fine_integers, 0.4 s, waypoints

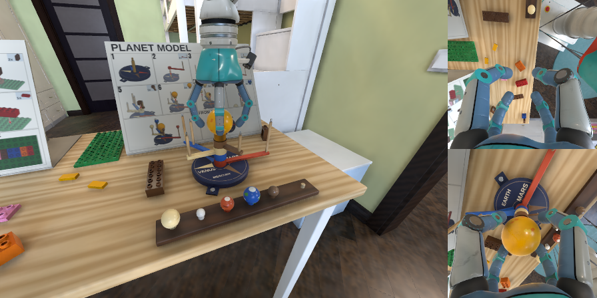R 478 7 121, 0 0 -100, -100 -1 0, 62, tips 0 -38 123, 37 0 123, 0 37 123, -38 0 123. L 310 205 315, -1 0 -100, -41 -91 0, 42, tips 0 27 123, 27 0 123, 0 -28 123, -28 0 123. Base. Head 0 31. Camera 168 0 241, 86 0 -51, 0 -100 0
47820,728,12053,22305,-22047,-20,6150,0,-3766,12327,3723,0,12294,0,3724,12341,-3762,0,12341,30968,20482,31496,30702,-6499,-108,4200,0,2741,12332,2727,0,12276,0,-2799,12310,-2753,0,12292,0,0,0,-10,5384

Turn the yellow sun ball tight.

47889,717,12031,27825,-14624,-65,6132,0,-3785,12329,3736,0,12296,0,3743,12339,-3784,0,12340,30966,20481,31509,30702,-6497,-105,4228,0,2707,12321,2788,0,12272,0,-2799,12310,-2762,0,12287,1,0,4,-1,5383
